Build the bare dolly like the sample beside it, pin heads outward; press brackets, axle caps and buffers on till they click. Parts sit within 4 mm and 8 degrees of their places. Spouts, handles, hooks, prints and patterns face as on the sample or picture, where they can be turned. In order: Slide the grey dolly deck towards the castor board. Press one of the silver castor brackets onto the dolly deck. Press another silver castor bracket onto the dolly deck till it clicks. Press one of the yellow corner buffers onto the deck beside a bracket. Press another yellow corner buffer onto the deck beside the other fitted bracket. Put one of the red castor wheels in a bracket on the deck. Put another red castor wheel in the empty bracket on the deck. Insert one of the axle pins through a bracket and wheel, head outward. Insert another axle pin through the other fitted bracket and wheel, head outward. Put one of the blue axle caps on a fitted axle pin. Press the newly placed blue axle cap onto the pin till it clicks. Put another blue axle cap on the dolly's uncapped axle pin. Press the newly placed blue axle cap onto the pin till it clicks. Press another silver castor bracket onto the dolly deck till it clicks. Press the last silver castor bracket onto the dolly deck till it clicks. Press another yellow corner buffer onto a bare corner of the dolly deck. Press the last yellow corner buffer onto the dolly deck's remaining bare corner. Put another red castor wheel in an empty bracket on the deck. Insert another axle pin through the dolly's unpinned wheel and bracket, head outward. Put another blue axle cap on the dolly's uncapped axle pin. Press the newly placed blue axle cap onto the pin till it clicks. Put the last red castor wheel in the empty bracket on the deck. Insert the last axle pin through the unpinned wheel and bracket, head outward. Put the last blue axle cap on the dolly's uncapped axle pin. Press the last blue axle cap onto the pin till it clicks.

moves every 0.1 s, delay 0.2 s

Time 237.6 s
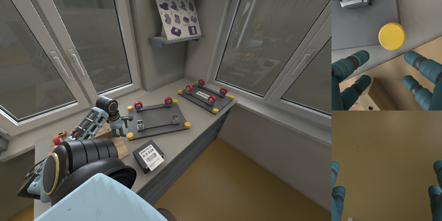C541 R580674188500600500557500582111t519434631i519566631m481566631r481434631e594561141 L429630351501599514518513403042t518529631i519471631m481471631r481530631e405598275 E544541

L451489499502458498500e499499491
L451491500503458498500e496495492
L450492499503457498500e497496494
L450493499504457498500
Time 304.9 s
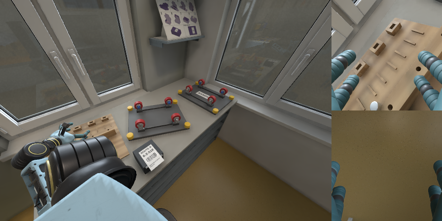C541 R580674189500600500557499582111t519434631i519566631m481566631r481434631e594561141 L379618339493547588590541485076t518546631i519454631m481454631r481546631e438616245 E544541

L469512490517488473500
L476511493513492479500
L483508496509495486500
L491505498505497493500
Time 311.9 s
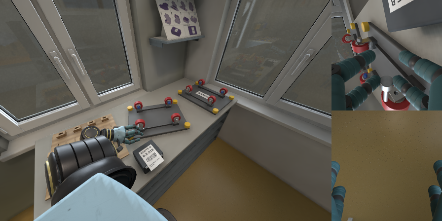C541 R580674189500600500557500582111t519434631i519566631m481566631r481434631e593561141 L461624339577549541451586487028t519522631i519478631m481485630r481515630e442619248 E544541

hold
L501504501500499500500
L502508501501498500500
L503514502501497500500
L504517502502496501500
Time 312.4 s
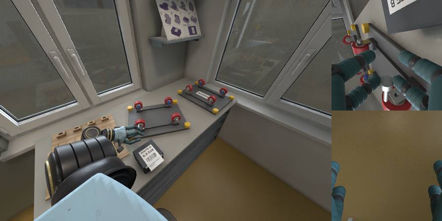C541 R580674189500600500557500582111t519434631i519566631m481566631r481434631e594561141 L462625339577549541451586487028t519522631i519478631m481485630r481515630e443619247 E544541

L504517503502496501500
L503513504501496501500
L501508505
L499503507500499500500
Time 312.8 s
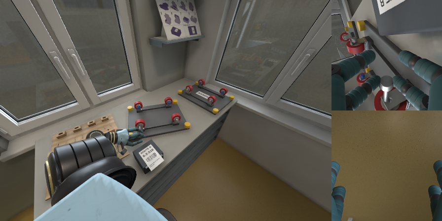C541 R580674189500600500557500582111t519434631i519566631m481566631r481434631e594561141 L463630340575549545451586487028t519522631i519478631m481485630r481515630e447619245 E544541

L497501509
L497500511
L496500513
L496499516
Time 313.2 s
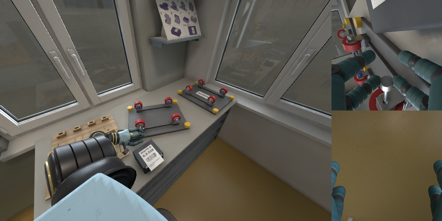C541 R580674189500600500557500582111t519434631i519566631m481566631r481434631e593561141 L463632343574549546451586487028t519522631i519478631m481485630r481515630e447619247 E544541

L495500518
L495500519
L495500518
L496500516
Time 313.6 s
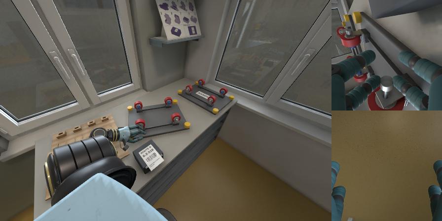C541 R580674189500600500557499582111t519434631i519566631m481566631r481434631e594561141 L462632348574549546451586487028t519522631i519478631m481485630r481515630e445620252 E544541

L497500512
L498500508
hold
hold
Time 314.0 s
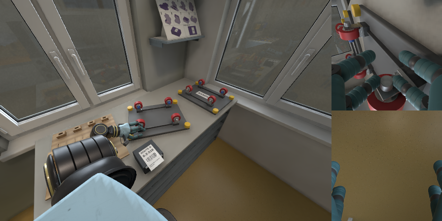C541 R580674189500600500557499582111t519434631i519566631m481566631r481434631e594561141 L460632353574549546452586487028t519522631i519478631m481485630r481515630e442621257 E544541

hold
L499501501m500505498r500495498
Lm500499500r500499500
Lt500502500i500498500m500498500r500502500
